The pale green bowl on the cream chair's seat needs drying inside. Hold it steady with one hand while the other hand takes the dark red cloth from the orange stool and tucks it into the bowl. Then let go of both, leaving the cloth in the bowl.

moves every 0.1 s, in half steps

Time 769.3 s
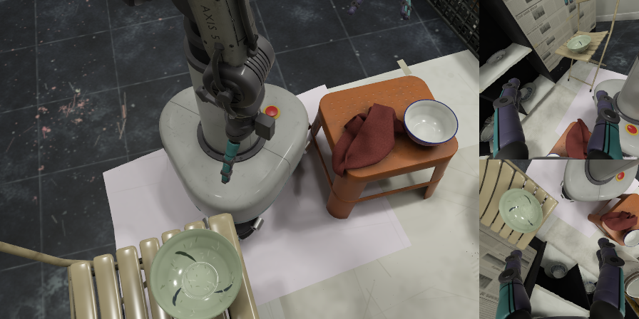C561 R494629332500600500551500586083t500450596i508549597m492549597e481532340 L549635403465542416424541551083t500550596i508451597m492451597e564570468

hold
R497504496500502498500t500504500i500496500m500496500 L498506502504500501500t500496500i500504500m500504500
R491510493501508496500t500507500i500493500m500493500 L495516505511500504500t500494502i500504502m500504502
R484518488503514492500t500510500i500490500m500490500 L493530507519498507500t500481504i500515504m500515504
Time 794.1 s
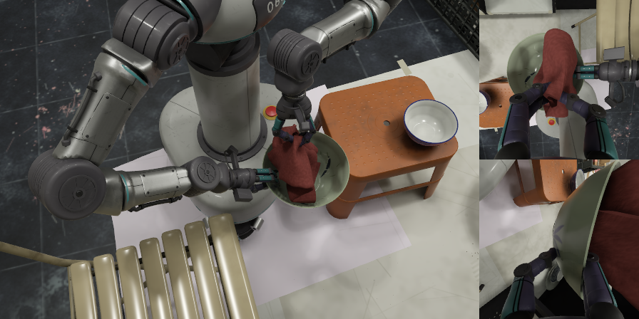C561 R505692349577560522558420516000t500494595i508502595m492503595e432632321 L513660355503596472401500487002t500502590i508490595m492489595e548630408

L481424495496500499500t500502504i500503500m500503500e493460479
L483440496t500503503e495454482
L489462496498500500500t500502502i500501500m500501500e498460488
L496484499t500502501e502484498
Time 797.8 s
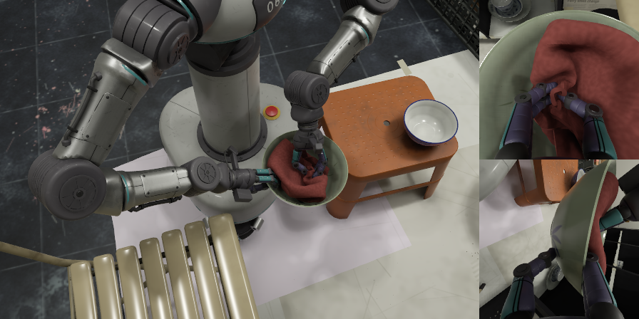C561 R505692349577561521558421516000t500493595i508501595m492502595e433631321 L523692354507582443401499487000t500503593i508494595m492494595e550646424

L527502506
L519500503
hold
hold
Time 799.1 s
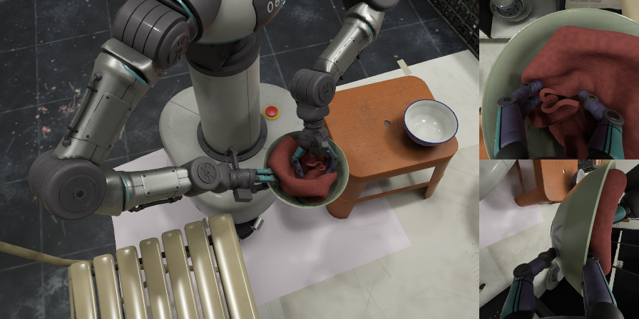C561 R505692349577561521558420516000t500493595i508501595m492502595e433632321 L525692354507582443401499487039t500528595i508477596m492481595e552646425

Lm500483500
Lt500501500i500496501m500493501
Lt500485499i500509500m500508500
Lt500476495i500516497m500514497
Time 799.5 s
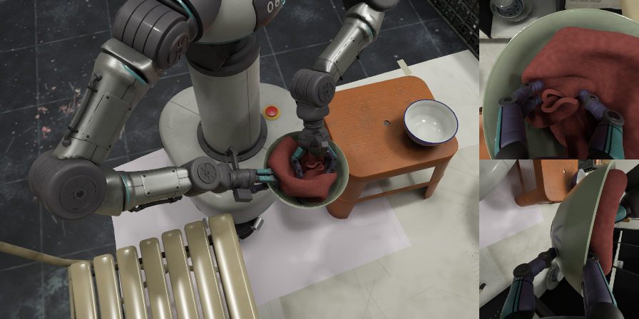C561 R505692349576561521559421516000t500493595i508501595m492502595e433632321 L526692354507582443401500487032t500525595i508480596m492484595e552646425

L501488506504500499500t500483498i500510499m500508499
L498472512506500501500t500502501i500495501m500492502
L496454515506500501500t500517503i500483502m500480503
L496440517t500518502i500482501m500479502
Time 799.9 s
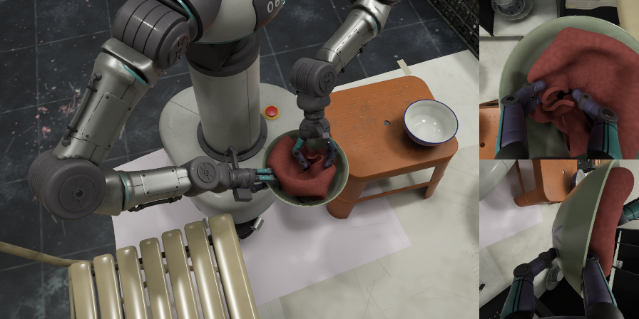C561 R505692349577560522558420516000t500494595i508501595m492503595e432631321 L525685357507584446401500487036t500524596i508476597m492478597e554642425

L497432519502500500500i500485500m500482500e519472505
L497426519500500500500i500493500m500490499e517472504
L496424517498500500500i500498500m500497500
L496426517i500501500m500501500
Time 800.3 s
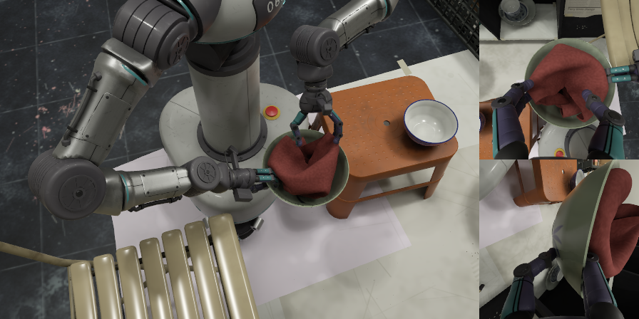C561 R505692349577560522558420516000t500494595i508501595m492503595e432632321 L524669361507583445401500487055t500532596i508466597m492466597e558636426

L496436515498500500500
L497452510
L499472504
hold
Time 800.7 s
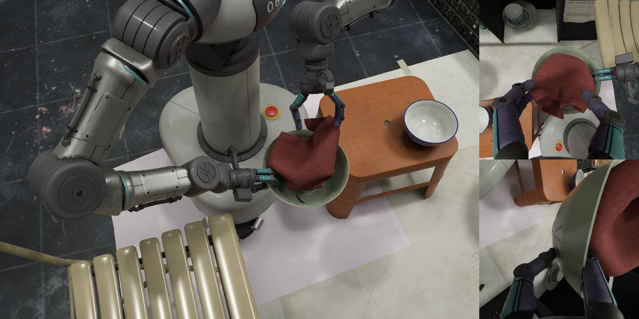C561 R505692349577560522558420516000t500494595i508502595m492503595e432632321 L524661363507583445401500487054t500533596i508467597m492467597e560630426

L500498500i500501500
hold
hold
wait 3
L500502500500500498500i500501500m500501500
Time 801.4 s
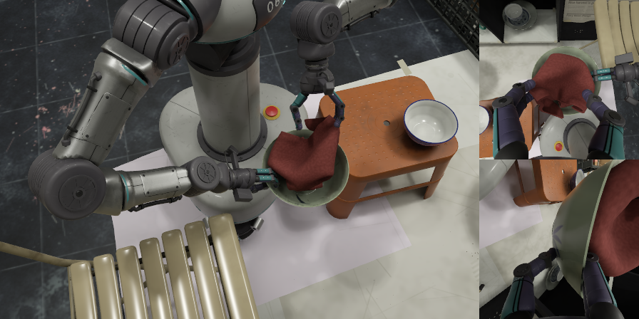C561 R505692349577560522558420516000t500494595i508502595m492503595e432632321 L524660363507583445401499487054t500533596i508468597m492468597e560630426

L497510496501500492500t500497500i500504500m500504500
L497518490502500486500t500493500i500508500m500507500
L496526484501500482500t500490500i500510500m500510500e482512474
L495532482503500479500t500491500i500511500m500511500e478516471
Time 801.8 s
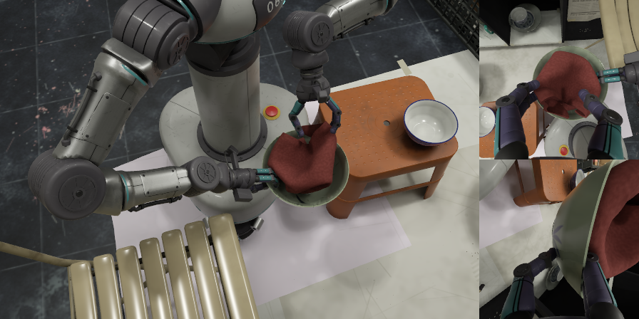C561 R505692349577560522558420516000t500494595i508502595m492503595e432632321 L524664361515583446401509487042t500527596i508474597m492474597e558631422

L493534483503500479500t500492500i500512500m500512500
L493534483503500477500t500491500i500508500m500510500
L493534483505500477500t500495500i500505500m500505500
L495534482505498477500t500495500i500504500m500503500
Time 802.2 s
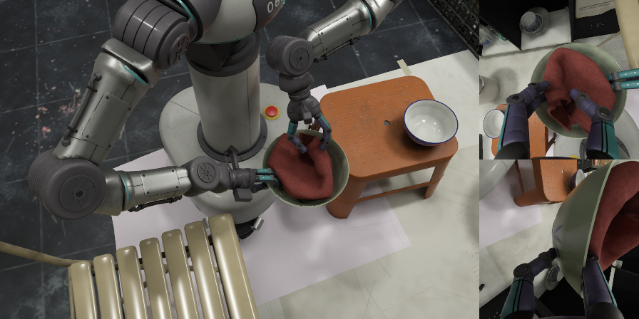C561 R505692349577560522558420516000t500494595i508502595m492503595e432632321 L522672357528581448404526488021t500517596i508485597m492485597e553633415

L493540483503500479500t500496499i500503499m500503499
L492544485502500484500t500484493i500513495m500513495
L493546491503500490500t500474485i500521490m500521490
L493546495501500494500i500519491m500519491
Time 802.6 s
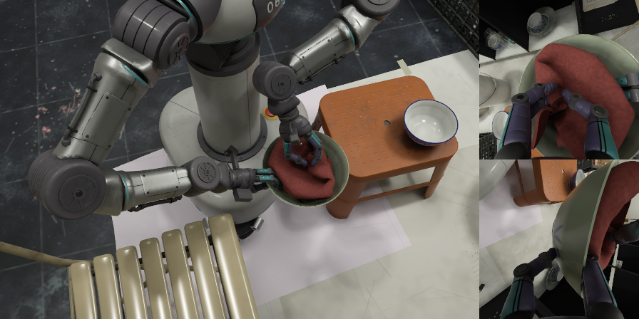C561 R505692349577560522558420516000t500494595i508502595m492503595e432632321 L521681354539578450408538488000t500506592i508494594m492494594e546637410

L493542497t500488494i500510496m500511496
L496540501t500494498i500506499m500507499
L496538501t500497500i500503500m500504500
L496534501t500499500i500502500m500503500
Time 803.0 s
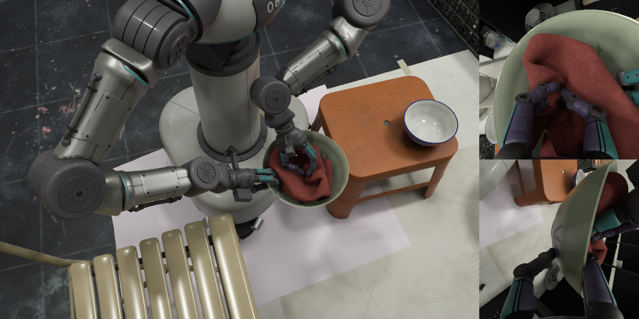C561 R505692349577560521558420516000t500493595i508501595m492502595e432632321 L520690353539577450409539488000t500506593i508495595m492494595e543641410

L496520501t500500501i500501500m500502500
Lt500501501i500500501
L500504500t500502501m500501500
Li500499500
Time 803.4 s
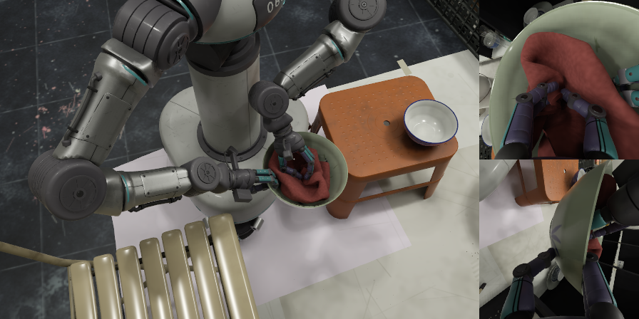C561 R504692348576561521559421516000t500492595i508501595m492502595e433632321 L519692353539577450409539488002t500507594i508494596m492494595e542642410

Lt500502501i500499500m500500501
L504502501t500508503i500493502m500494503
L508502503t500522505i500478504m500479504
L510500503t500533502i500466501m500466501
L512498502t500534500i500467499m500465500e507502509
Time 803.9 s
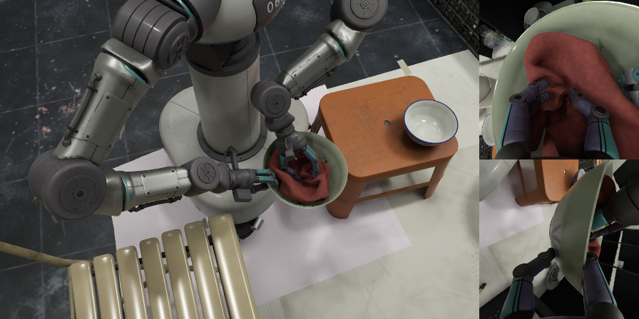C561 R504692349576561521559421516000t500492595i508501594m492502595e433631321 L521692353539577450409539488029t500517598i508477599m492479599e543641410

R504494501 L512496502t500534496i500478497m500472496
L512496502t500531493i500490498m500489497
L512498502t500528491i500497499m500498499
L510498503t500524491
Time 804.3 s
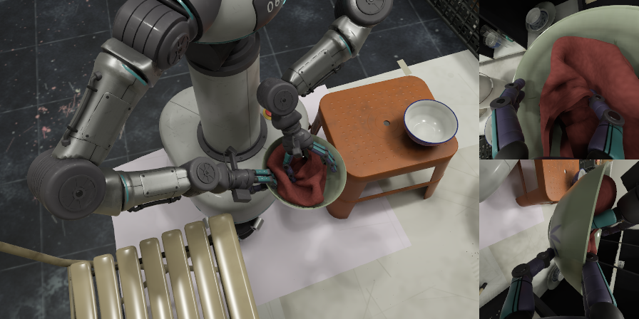C561 R504692348576561521559421516000t500491595i508500594m492501595e432631321 L524691354539577450409539488073t500540596i508456597m492455596e545641412

L510498503
L510498503
L508498503t500512495
L506498501t500508497
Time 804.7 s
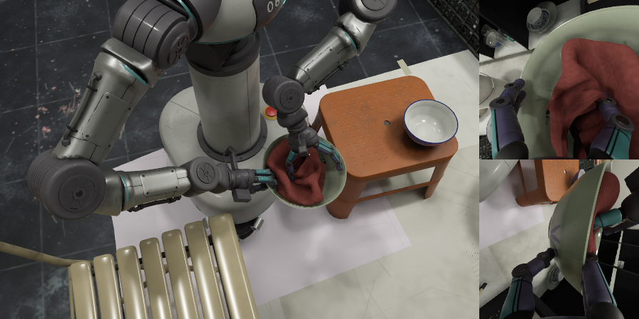C561 R504692348576561521559421516000t500491595i508500594m492501595e432631321 L526690354539577450408538488083t500551593i508456597m492456597e547640413

Lt500505499
L502500500t500502500
Lt500500501
Lt500498501
Lt500497502
